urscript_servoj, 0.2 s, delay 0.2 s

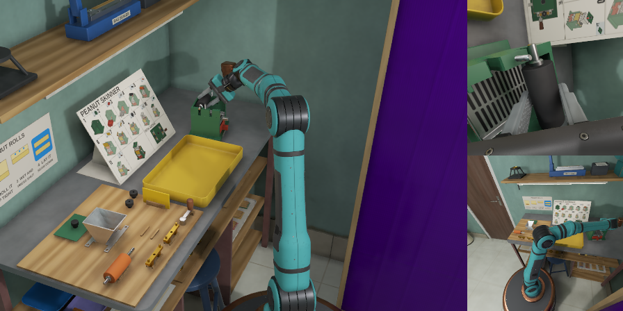R joints -15 15 90 51 62 4, 805 353 141, 13 74 -66, 11 65 76, 39. Base. Camera -1182 163 1146, 84 3 -54, 5 -100 2
servoj([-0.2553, 0.2545, 1.5668, 0.8919, 1.0863, 0.0751])
rq_move(164)
set_base([0.000, 0.000, 0.0000])

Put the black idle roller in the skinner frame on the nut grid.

servoj([-0.2552, 0.2604, 1.6077, 0.9136, 1.0529, 0.0322])
rq_move(187)
